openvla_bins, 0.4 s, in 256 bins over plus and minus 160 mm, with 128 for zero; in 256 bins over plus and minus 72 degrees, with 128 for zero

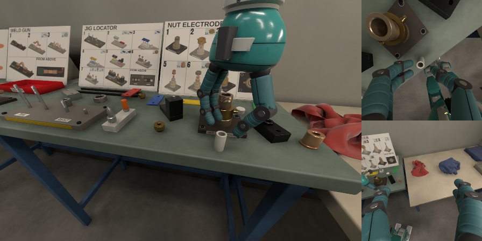R 355 -95 -213, 34 12 93, 91 19 -36, 126, tips 0 -75 146, 12 74 147, -12 74 147. L 80 2 217, 1 85 53, 58 43 -70, 33, tips 0 26 145, 12 -25 147, -12 -24 146. Base. Head 37 31. Camera 181, 0 -85 -52

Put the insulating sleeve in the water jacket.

128 128 128 128 128 128 255 128 128 128 128 128 128 128 128 128 127 134 131 128 128 128 61 128 127 128 128 130 128 128 129 128 128 128 128 128 128
